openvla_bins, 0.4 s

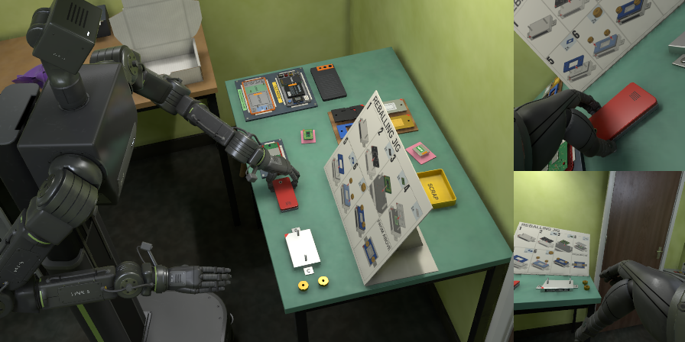R -110 246 1559, 62 9 78, 78 -9 -62, 81, tips 13 -10 103, 18 89 104, 3 90 105, -11 90 102, -24 88 86. L 75 44 1857, 11 69 72, -97 22 -6, 47, tips 13 -9 105, 20 -69 105, 5 -69 105, -8 -36 47, -18 -35 43. Base. Camera 1404, -10 -68 -73

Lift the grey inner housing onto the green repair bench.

128 128 128 128 128 128 255 128 128 128 128 128 128 128 128 128 128 128 128 128 128 128 128 128 127 128 128 128 172 128 136 128 128 123 127 128 122 129 128 128 128 128 128 128 128 128 128
